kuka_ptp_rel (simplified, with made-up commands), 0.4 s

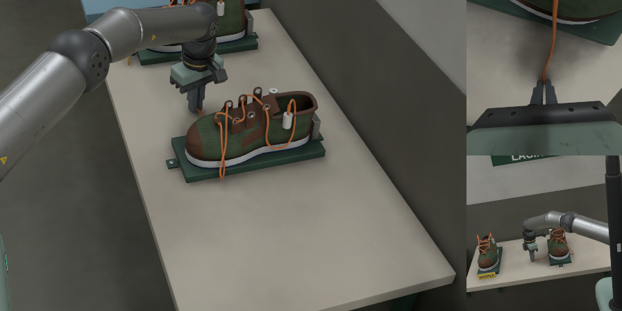R joints -47 77 -14 36 18 68 107, 572 502 15, -2 5 -100, -94 -33 0, 5. Torso joints 534. Camera 235 -607 932, 27 68 -68, 95 -32 5

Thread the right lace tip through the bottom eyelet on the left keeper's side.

PTP_REL {A1 0.08, A2 0.21, A3 0.03, A4 -0.25, A5 0.00, A6 0.13, A7 -0.02}
GRIP(20.2)
